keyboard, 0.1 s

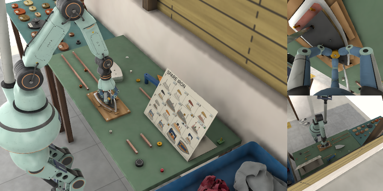R -197 1211 1448, 3 100 -5, 82 -5 -57, 20, tips 0 -18 131, 16 8 132, -16 9 132. Base. Camera 1246, 0 63 78, 100 0 0

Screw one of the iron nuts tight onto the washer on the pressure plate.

> e5 x15 thumb 0 2 -2 index -3 -2 -3 middle 2 -1 -3
